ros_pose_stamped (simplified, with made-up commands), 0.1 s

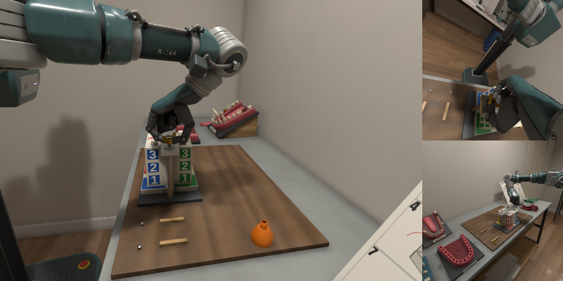R 456 -333 977, -1 0 -100, -83 56 1, 4, tips 18 33 106, 19 58 108, 6 45 62, -10 42 56, -22 41 51. Camera 378 -785 1151, 34 88 -34, 94 -35 5
pose: {position: {x: 0.4564, y: -0.3330, z: 0.9767}, orientation: {x: 0.469, y: -0.883, z: -0.003, w: 0.002}}
gripper: {position: 0.0036}
thumb: {thumb_x: 0.0176, thumb_y: 0.0333, thumb_z: 0.1062}
index: {index_x: 0.0190, index_y: 0.0585, index_z: 0.1083}
middle: {middle_x: 0.0065, middle_y: 0.0453, middle_z: 0.0624}
ring: {ring_x: -0.0101, ring_y: 0.0424, ring_z: 0.0563}
little: {little_x: -0.0217, little_y: 0.0415, little_z: 0.0514}

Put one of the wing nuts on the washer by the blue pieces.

pose: {position: {x: 0.4564, y: -0.3328, z: 0.9769}, orientation: {x: 0.469, y: -0.883, z: -0.003, w: 0.002}}
gripper: {position: 0.0000}
thumb: {thumb_x: 0.0179, thumb_y: 0.0398, thumb_z: 0.1027}
index: {index_x: 0.0193, index_y: 0.0506, index_z: 0.1036}
middle: {middle_x: 0.0065, middle_y: 0.0445, middle_z: 0.0631}
ring: {ring_x: -0.0101, ring_y: 0.0434, ring_z: 0.0553}
little: {little_x: -0.0213, little_y: 0.0414, little_z: 0.0514}
